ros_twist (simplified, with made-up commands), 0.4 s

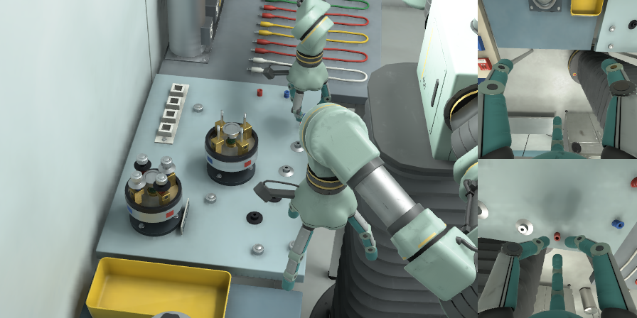R 322 -232 55, 0 0 -100, -41 -91 0, 29, tips 0 -23 147, 19 11 147, -19 11 146. L 329 411 329, 0 0 -100, 45 -89 0, 142, tips 0 82 147, 71 -41 147, -71 -41 147. Base. Camera 429 1178 1266, 2 -71 -70, -100 -5 2

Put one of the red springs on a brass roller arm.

right_twist: {linear: {x: -0.001, y: 0.001, z: -0.014}, angular: {x: 0.00, y: 0.00, z: 0.00}}
right_gripper: {position: 0.029}
right_thumb: {thumb_x: 0.000, thumb_y: 0.000, thumb_z: 0.000}
right_index: {index_x: 0.000, index_y: 0.000, index_z: 0.000}
right_middle: {middle_x: 0.000, middle_y: 0.000, middle_z: 0.000}
left_twist: {linear: {x: 0.001, y: 0.001, z: -0.001}, angular: {x: 0.00, y: 0.00, z: 0.00}}
left_gripper: {position: 0.142}
left_thumb: {thumb_x: 0.000, thumb_y: 0.000, thumb_z: 0.000}
left_index: {index_x: 0.000, index_y: 0.000, index_z: 0.000}
left_middle: {middle_x: 0.000, middle_y: 0.000, middle_z: 0.000}
cmd_vel: {linear: {x: 0.000, y: 0.000}, angular: {z: 0.000}}
